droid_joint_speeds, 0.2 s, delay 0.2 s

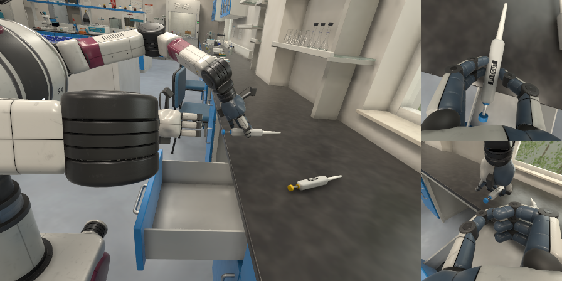R joints 109 6 71 117 3 76 0, 567 166 990, 83 53 -19, 56 -78 28, 0, tips 0 0 145, 23 11 108, 0 11 108, -23 11 108. L joints 123 39 65 93 72 63 -18, 736 247 941, 54 11 -84, 21 -98 0, 18, tips 0 19 144, 23 -14 146, 0 -16 147, -23 -84 143. Torso joints 141. Camera 541 -482 1257, 9 89 -44, 99 -6 9

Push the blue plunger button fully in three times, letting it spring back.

[-0.08, -0.11, -0.03, -0.16, 0.01, 0.16, 0.04, 1.00, 0.000, 0.000, 0.000, 0.000, 0.000, 0.000, 0.000, 0.000, 0.000, 0.000, 0.000, 0.000, 0.05, -0.20, 0.07, -0.01, 0.13, -0.02, -0.14, 0.98, 0.000, 0.000, 0.000, 0.000, 0.000, 0.000, 0.000, 0.000, 0.000, 0.000, 0.000, 0.000, 0.001]
